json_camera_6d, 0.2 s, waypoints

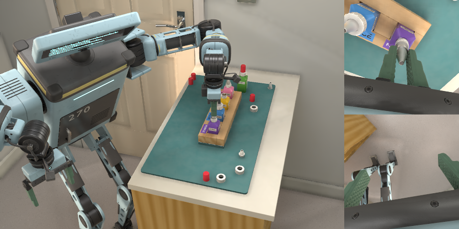R -352 226 1199, 7 80 60, -73 45 -51, 110. L 159 -13 1536, 6 79 61, -7 61 -79, 17. Base. Camera 1074, -6 -80 -60
{"right": {"position": [-0.352, 0.226, 1.199], "rotation": [0.677, 0.406, -0.614, -0.733, 0.446, -0.513], "gripper": 0.110}, "left": {"position": [0.159, -0.013, 1.536], "rotation": [0.995, -0.006, -0.095, -0.071, 0.612, -0.787], "gripper": 0.017}, "base": [0.000, 0.000, 0.000]}

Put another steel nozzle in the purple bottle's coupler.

{"right": {"position": [-0.352, 0.226, 1.199], "rotation": [0.677, 0.406, -0.614, -0.733, 0.446, -0.513], "gripper": 0.110}, "left": {"position": [0.159, -0.005, 1.542], "rotation": [0.995, -0.006, -0.095, -0.072, 0.612, -0.788], "gripper": 0.015}, "base": [0.000, 0.000, 0.000]}
